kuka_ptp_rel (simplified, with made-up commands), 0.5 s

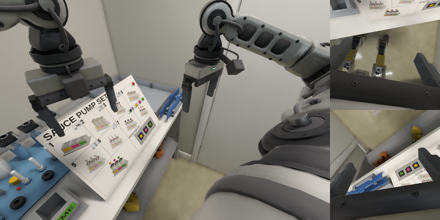R joints 42 89 -19 127 -77 108 -140, 294 -361 307, 0 0 -100, 0 100 0, 110. L joints 117 0 -98 80 -62 87 -102, 396 -77 335, 0 0 -100, 0 -100 0, 110. Torso joints 466. Base. Head -41 40. Camera 104 -56 549, 58 -51 -64, -66 -75 0

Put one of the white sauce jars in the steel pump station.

R: PTP_REL {A1 0.10, A2 -0.44, A3 0.06, A4 -0.04, A5 -0.17, A6 0.34, A7 0.20}
L: PTP_REL {A1 -0.02, A2 0.04, A3 -0.01, A4 -0.03, A5 -0.02, A6 0.02, A7 -0.06}
SET_base({forward 0.0, left 0.0, turn_left 17.42})
